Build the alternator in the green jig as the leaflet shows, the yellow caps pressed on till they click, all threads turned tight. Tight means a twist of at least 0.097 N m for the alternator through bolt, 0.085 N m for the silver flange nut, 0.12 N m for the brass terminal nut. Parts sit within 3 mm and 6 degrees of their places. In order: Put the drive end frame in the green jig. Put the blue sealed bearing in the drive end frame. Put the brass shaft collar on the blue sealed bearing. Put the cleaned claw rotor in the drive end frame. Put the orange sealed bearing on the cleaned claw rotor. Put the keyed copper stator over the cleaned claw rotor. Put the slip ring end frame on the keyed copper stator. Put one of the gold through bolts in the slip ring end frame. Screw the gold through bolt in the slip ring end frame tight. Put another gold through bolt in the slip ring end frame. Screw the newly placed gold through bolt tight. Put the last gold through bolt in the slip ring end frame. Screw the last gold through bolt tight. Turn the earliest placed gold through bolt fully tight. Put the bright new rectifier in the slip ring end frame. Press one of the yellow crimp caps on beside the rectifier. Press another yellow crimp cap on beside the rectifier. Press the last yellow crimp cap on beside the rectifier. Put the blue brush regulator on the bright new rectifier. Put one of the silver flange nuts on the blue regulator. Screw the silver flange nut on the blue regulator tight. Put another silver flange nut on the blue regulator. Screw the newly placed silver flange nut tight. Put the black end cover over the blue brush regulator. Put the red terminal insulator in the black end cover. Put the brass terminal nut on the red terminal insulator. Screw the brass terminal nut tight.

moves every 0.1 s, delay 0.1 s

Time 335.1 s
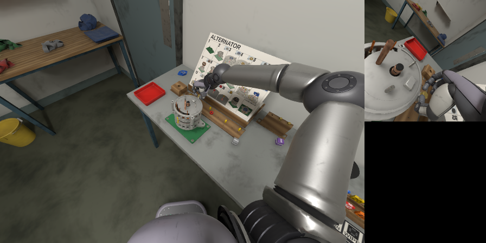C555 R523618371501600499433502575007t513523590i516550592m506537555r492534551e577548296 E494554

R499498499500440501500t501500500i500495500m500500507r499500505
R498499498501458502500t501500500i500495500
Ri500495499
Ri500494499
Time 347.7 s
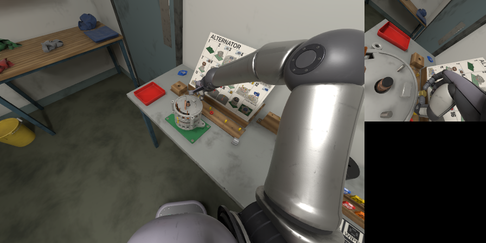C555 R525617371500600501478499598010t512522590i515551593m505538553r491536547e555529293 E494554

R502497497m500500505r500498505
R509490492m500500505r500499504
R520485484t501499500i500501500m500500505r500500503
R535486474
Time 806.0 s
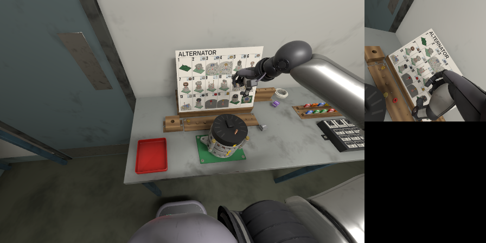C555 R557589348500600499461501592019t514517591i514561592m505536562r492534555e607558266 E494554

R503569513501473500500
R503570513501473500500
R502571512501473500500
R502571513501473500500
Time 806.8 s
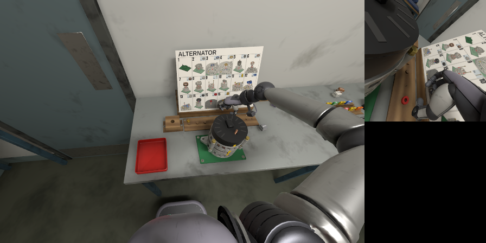C555 R560634357499600499415500553019t514517591i514561592m505536562r492534555e601567280 E494554

R500528503
hold
hold
hold
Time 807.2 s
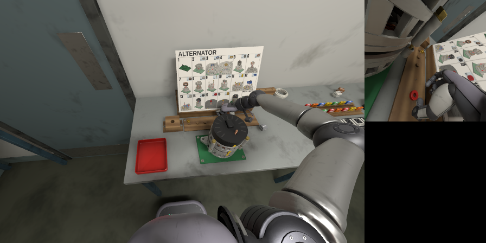C555 R560646359499600500409499541019t514517591i514561592m505536562r492534555e597572286 E494554

hold
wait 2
R500498500
hold
hold
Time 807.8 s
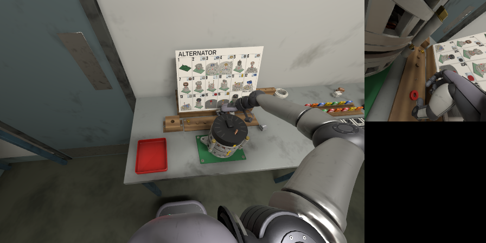C555 R560646359499600500409499541019t514517591i514561592m505536562r492534555e597572286 E494554

hold
R499510499500499499500
R498521499
R498527499
R498524500
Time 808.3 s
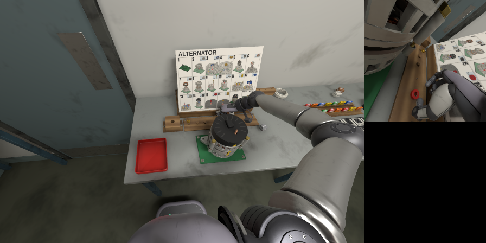C555 R560648359500600500409500540019t514517591i514561592m505536562r492534555e596573287 E494554

R499515499
hold
hold
Rt501504500i501495500
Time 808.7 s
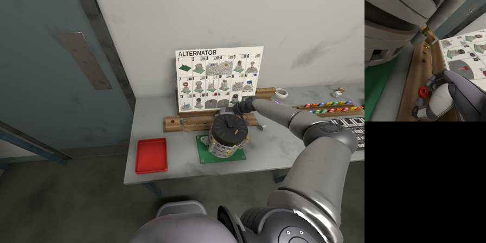C555 R560655359500600500408500540019t514517591i514561592m505536562r492534555e595576288 E494554

Rt501505500
Ri501495500
Ri500495500
Rt500502500i500495500
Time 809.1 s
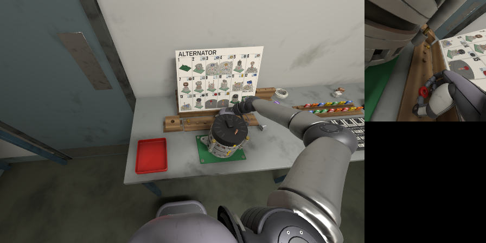C555 R560655359500600500408500540013t514521591i515557592m505536562r492534555e595576288 E494554

Ri501495500
Rt499499499i500499499
Rt500502498i501498498m500500499r500500499
Rt500504498i500497498m500500497r500500497
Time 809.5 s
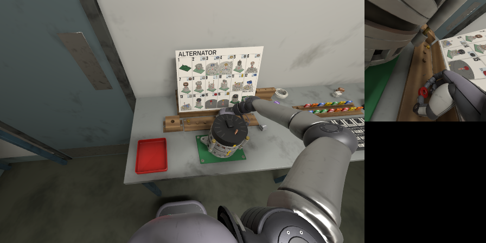C555 R560655359500600500408500540011t514521591i515553592m505536562r492534555e595576288 E494554

hold
Rt501504499i501495499m500500497
Rm500500497r500500498
Rr500500498
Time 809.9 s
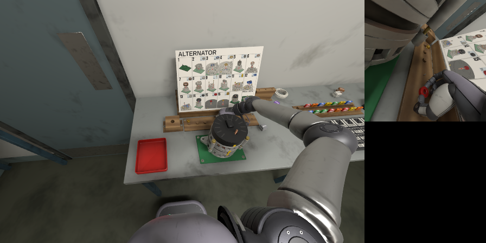C555 R560655359500600500408500540009t514523590i515553591m505536559r492534553e595576288 E494554

Rm500500497r500500498
hold
R499494499m500500497r500500498e502501498
R499485498e506496494
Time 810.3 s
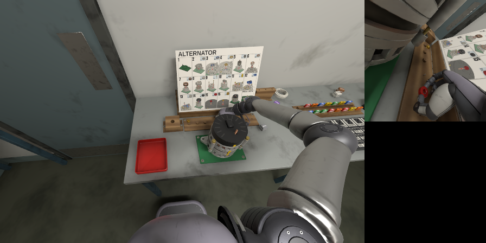C555 R560655359500600500408500540009t515523590i515553592m505536556r492534550e595576288 E494554

R498472495
R498457491i500494498m500501499r500501498
R497445487
R497438484
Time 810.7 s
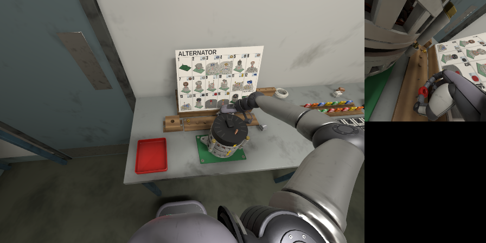C555 R560645358500600500408500540009t515523591i515553592m505537554r492535548e597573285 E494554

R497434482
R497433482m500501499r500501499
R497433482
R497433481
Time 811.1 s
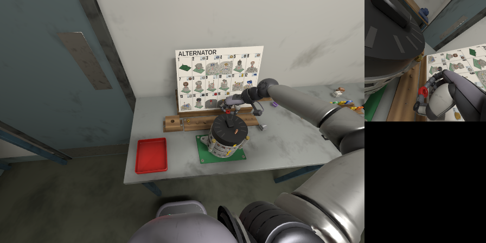C555 R559624352500600500408500540010t515523591i515553592m505538553r492536547e602566278 E494554

R496436476e511495477
R494441467
R493453455
R492468444
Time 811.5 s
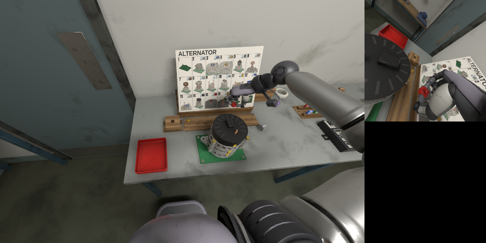C555 R558604344500600500408500540010t515523591i515553592m505538552r492536547e606563270 E494554

R491482438
R491492436
R491499441
R492506451
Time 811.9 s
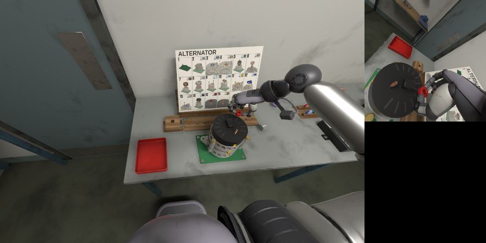C555 R556598325500600500408500540010t515523591i515553592m505538552r492536547e611571257 E494554

R494508466
R496506481
hold
hold
